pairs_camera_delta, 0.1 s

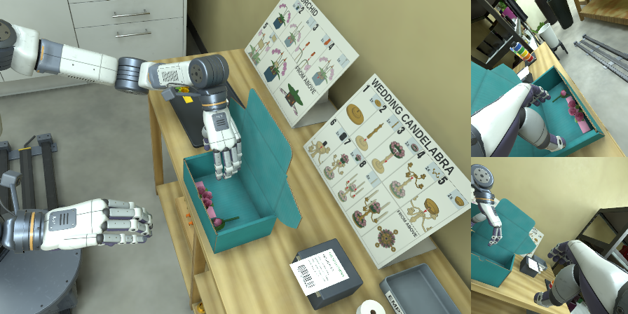R -193 130 694, 54 42 73, 81 -49 -32, 74, tips 15 2 125, 21 91 126, 4 91 126, -13 92 122, -27 92 108. L -54 8 978, -10 63 77, -39 -74 55, 83, tips 15 1 124, 21 -96 126, 4 -98 125, -13 -96 122, -28 -98 106. Base. Camera 1718, 11 -63 -77

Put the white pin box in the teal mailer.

R: position x=+0 y=+0 z=+0 rotation rx=+0.0 ry=+0.0 rz=+0.0 grip=+1 thumb thumb_x=+0 thumb_y=+0 thumb_z=+0 index index_x=+0 index_y=+0 index_z=+0 ring ring_x=+0 ring_y=+0 ring_z=+0 little little_x=-1 little_y=+2 little_z=+0 | L: position x=-30 y=-40 z=+26 rotation rx=+0.1 ry=-0.3 rz=+0.4 grip=-5 thumb thumb_x=+0 thumb_y=-7 thumb_z=+1 index index_x=+0 index_y=+3 index_z=+0 middle middle_x=+0 middle_y=+2 middle_z=+0 ring ring_x=+0 ring_y=+0 ring_z=+0 little little_x=+0 little_y=+1 little_z=+1 | base forward=+0 left=+0 turn_left=+0.0
